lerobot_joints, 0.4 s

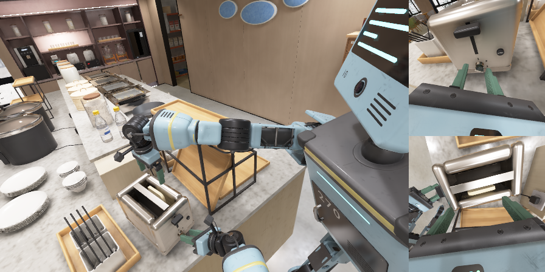R joints 131 -13 117 41 58 90 -63, 647 -310 1150, 4 -5 -100, 64 -76 7, 110. L joints 98 1 -113 85 -2 -45 -105, 556 -168 937, 73 -59 -36, -69 -59 -43, 38. Torso joints 470. Camera 485 288 1639, -8 -85 -52, -98 17 -12
{"right_j1.pos": 130.9, "right_j2.pos": -13.4, "right_j3.pos": 117.2, "right_j4.pos": 41.4, "right_j5.pos": 57.5, "right_j6.pos": 90.1, "right_j7.pos": -63.5, "right_grip.pos": 100, "left_j1.pos": 97.7, "left_j2.pos": 1.4, "left_j3.pos": -112.7, "left_j4.pos": 85.3, "left_j5.pos": -2.3, "left_j6.pos": -45.1, "left_j7.pos": -104.8, "left_grip.pos": 35, "t1.pos": 470.2}

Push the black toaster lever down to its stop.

{"right_j1.pos": 130.9, "right_j2.pos": -13.4, "right_j3.pos": 117.2, "right_j4.pos": 41.4, "right_j5.pos": 57.5, "right_j6.pos": 90.1, "right_j7.pos": -63.5, "right_grip.pos": 100, "left_j1.pos": 109.2, "left_j2.pos": 2.4, "left_j3.pos": -111.1, "left_j4.pos": 88.0, "left_j5.pos": 28.3, "left_j6.pos": -38.8, "left_j7.pos": -109.3, "left_grip.pos": 35, "t1.pos": 470.2}
